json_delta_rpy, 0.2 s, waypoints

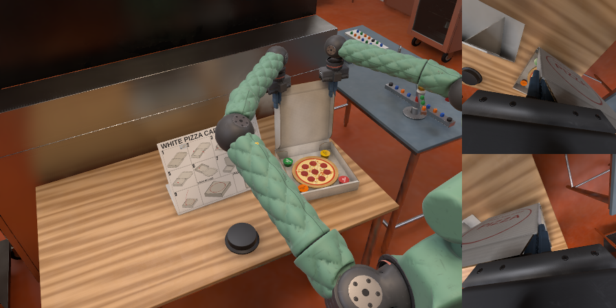R 979 -88 1102, -8 0 -100, -4 -100 1, 2. L 972 159 1099, -9 0 -100, 36 -93 -4, 2. Base. Camera -331 587 2023, 75 -12 -65, -22 -97 -6

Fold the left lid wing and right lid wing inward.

{"right": {"position": {"x": 0.5, "y": -3.9, "z": -0.1}, "rotation": {"roll": 1.6, "pitch": -0.1, "yaw": 16.5}, "grip": 0.00}, "left": {"position": {"x": -0.8, "y": 4.9, "z": -0.1}, "rotation": {"roll": -2.1, "pitch": -0.5, "yaw": -16.5}, "grip": 0.01}}
